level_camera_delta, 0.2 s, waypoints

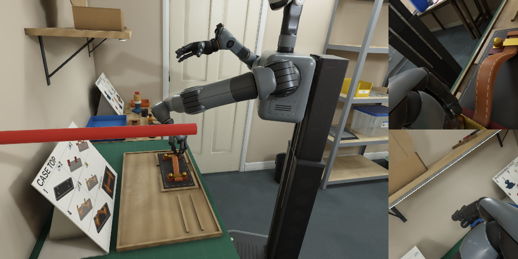R -23 110 1180, -50 40 -77, -82 5 57, 96, tips 17 -13 122, 29 106 123, 6 107 125, -18 107 121. L -59 565 1063, 0 100 -1, -94 0 33, 6, tips 16 -37 123, 24 -58 125, 6 -59 125, -13 -41 61. Base. Camera 1440, 2 38 92, 100 -5 0

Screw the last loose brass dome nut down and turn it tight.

R499500500 L499502500500501500494t500495499i500504498m500505498r500500499 B500500500
